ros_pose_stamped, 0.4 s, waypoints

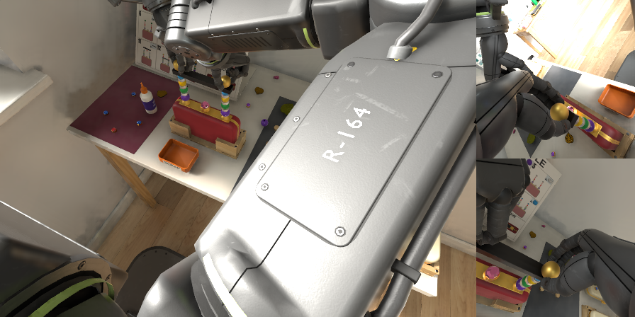R 529 -35 257, 0 0 -100, 98 -20 0, 20, tips 13 23 105, 20 56 105, 5 55 105, -8 34 55, -18 33 50. L 530 87 256, 0 0 -100, 40 92 0, 21, tips 13 -22 104, 20 -55 106, 6 -55 105, -8 -34 56, -18 -33 50. Base. Camera 149 -220 644, 47 17 -87, 41 -91 4
right_pose: {position: {x: 0.5291, y: -0.0348, z: 0.2568}, orientation: {x: 0.773, y: 0.634, z: 0.002, w: 0.000}}
right_gripper: {position: 0.0203}
right_thumb: {thumb_x: 0.0131, thumb_y: 0.0226, thumb_z: 0.1049}
right_index: {index_x: 0.0200, index_y: 0.0562, index_z: 0.1055}
right_middle: {middle_x: 0.0052, middle_y: 0.0547, middle_z: 0.1051}
right_ring: {ring_x: -0.0082, ring_y: 0.0337, ring_z: 0.0552}
right_little: {little_x: -0.0176, little_y: 0.0331, little_z: 0.0496}
left_pose: {position: {x: 0.5304, y: 0.0868, z: 0.2555}, orientation: {x: 0.202, y: 0.979, z: 0.001, w: 0.000}}
left_gripper: {position: 0.0211}
left_thumb: {thumb_x: 0.0130, thumb_y: -0.0216, thumb_z: 0.1043}
left_index: {index_x: 0.0204, index_y: -0.0551, index_z: 0.1056}
left_middle: {middle_x: 0.0056, middle_y: -0.0555, middle_z: 0.1049}
left_ring: {ring_x: -0.0080, ring_y: -0.0337, ring_z: 0.0558}
left_little: {little_x: -0.0176, little_y: -0.0327, little_z: 0.0502}
base: {forward: 0.0000, left: 0.0000, turn_left: 0.000}

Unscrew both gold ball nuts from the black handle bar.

right_pose: {position: {x: 0.5291, y: -0.0351, z: 0.2567}, orientation: {x: 0.698, y: 0.716, z: 0.001, w: 0.000}}
right_gripper: {position: 0.0026}
right_thumb: {thumb_x: 0.0141, thumb_y: 0.0405, thumb_z: 0.0993}
right_index: {index_x: 0.0190, index_y: 0.0491, index_z: 0.1033}
right_middle: {middle_x: 0.0052, middle_y: 0.0494, middle_z: 0.1028}
right_ring: {ring_x: -0.0082, ring_y: 0.0337, ring_z: 0.0518}
right_little: {little_x: -0.0176, little_y: 0.0331, little_z: 0.0476}
left_pose: {position: {x: 0.5303, y: 0.0875, z: 0.2557}, orientation: {x: 0.092, y: 0.996, z: 0.005, w: -0.001}}
left_gripper: {position: 0.0026}
left_thumb: {thumb_x: 0.0138, thumb_y: -0.0369, thumb_z: 0.0995}
left_index: {index_x: 0.0193, index_y: -0.0458, index_z: 0.1027}
left_middle: {middle_x: 0.0054, middle_y: -0.0486, middle_z: 0.1019}
left_ring: {ring_x: -0.0080, ring_y: -0.0338, ring_z: 0.0538}
left_little: {little_x: -0.0176, little_y: -0.0327, little_z: 0.0482}
base: {forward: 0.0001, left: -0.0001, turn_left: 0.000}
